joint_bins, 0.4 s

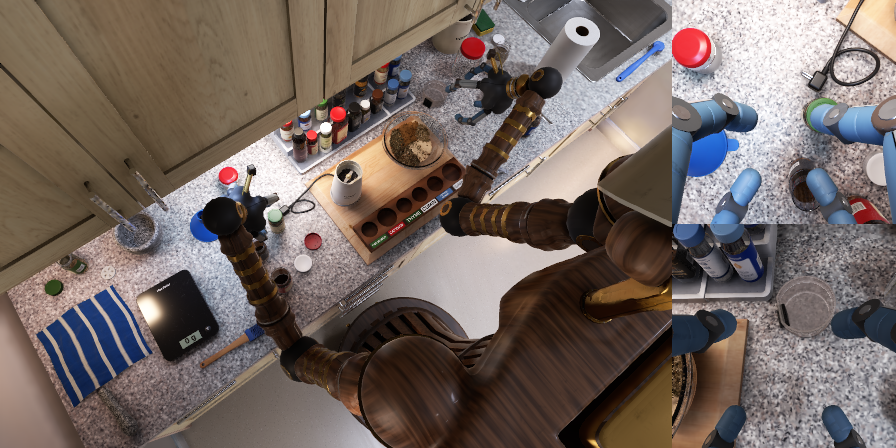R joints -15 26 75 116 13 -111 81, 591 -538 144, 61 15 -78, -52 -67 -53, 110, tips 0 -65 179, 64 0 179, 0 64 179, -64 0 179. L joints 39 20 -36 120 33 -115 99, 639 224 186, 27 -29 -92, -18 -95 25, 67, tips 0 43 179, 43 0 179, 0 -43 179, -43 0 179. Torso joints 523. Base. Camera 171 336 1333, 25 -23 -94, -60 -80 3

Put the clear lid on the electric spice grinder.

157 132 94 111 119 115 134 143 128 128 128 128 128 128 128 128 128 128 128 128 138 133 105 128 124 128 135 88 128 128 128 128 128 128 128 128 128 128 128 128 128 128 128 128
